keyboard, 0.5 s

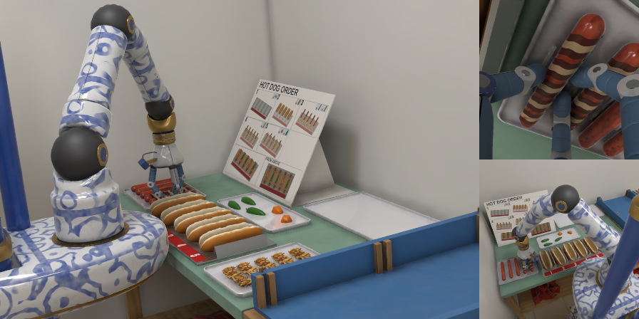R -235 593 2004, 1 100 -1, -41 1 91, 23, tips 0 -21 144, 15 12 144, -15 12 144. Base. Camera 609, -2 24 97, 100 9 0

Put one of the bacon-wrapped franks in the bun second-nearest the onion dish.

> r13 x19 thumb 0 1 0
